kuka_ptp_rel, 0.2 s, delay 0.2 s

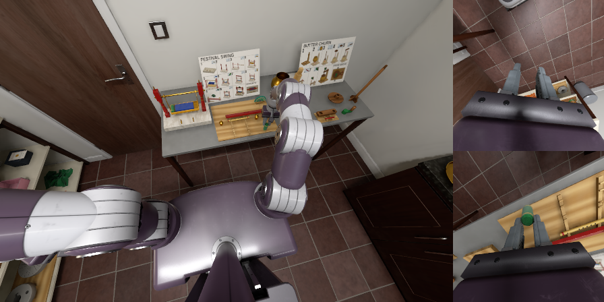R joints 22 46 39 50 0 45 -8, 514 -373 117, 0 1 -100, 25 97 0, 23. L joints 87 -4 31 118 0 34 -31, 76 466 280, 0 1 -100, -82 57 1, 33. Torso joints 840. Base. Camera 4 -12 856, 45 -10 -89, -21 -98 0

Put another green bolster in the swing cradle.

R: PTP_REL {A1 -1.10, A2 -2.09, A3 1.70, A4 1.59, A5 0.36, A6 -2.89, A7 0.56}
R: GRIP(0.4)
L: PTP_REL {A1 0.02, A2 0.09, A3 0.00, A4 -0.08, A5 0.01, A6 0.00, A7 -0.03}
